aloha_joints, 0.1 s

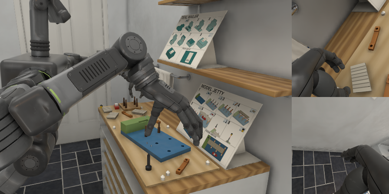R joints 115 88 -85 123 -107 92 -124, 398 -422 1053, 0 0 -100, 91 -42 0, 96, tips 15 -12 123, 21 106 124, 4 106 125, -13 107 122, -28 104 102. L joints 79 89 -83 84 109 -47 -29, 453 551 878, 1 -2 -100, -96 27 -1, 40, tips 15 -19 124, 24 -75 126, 6 -75 125, -10 -40 66, -22 -39 59. Torso joints 246. Base. Camera 242 -919 1295, 18 95 -27, 98 -18 0
[1.374, 1.550, -1.448, 1.458, 1.907, -0.821, -0.511, 0.42, 0.015, -0.019, 0.124, 0.024, -0.075, 0.126, 0.006, -0.075, 0.125, -0.010, -0.040, 0.066, -0.022, -0.039, 0.059, 2.003, 1.529, -1.476, 2.143, -1.871, 1.598, -2.156, 1.00, 0.015, -0.012, 0.123, 0.021, 0.106, 0.124, 0.004, 0.106, 0.125, -0.013, 0.107, 0.122, -0.028, 0.104, 0.102, 0.246, 0.000, 0.000, 0.000]

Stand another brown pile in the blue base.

[1.345, 1.506, -1.432, 1.224, 1.994, -0.848, -0.634, 0.42, 0.015, -0.019, 0.124, 0.024, -0.075, 0.125, 0.006, -0.075, 0.125, -0.010, -0.040, 0.066, -0.021, -0.039, 0.059, 2.003, 1.528, -1.476, 2.143, -1.872, 1.599, -2.156, 1.00, 0.015, -0.012, 0.123, 0.021, 0.106, 0.124, 0.004, 0.106, 0.125, -0.013, 0.107, 0.122, -0.028, 0.104, 0.102, 0.246, 0.000, 0.000, 0.000]
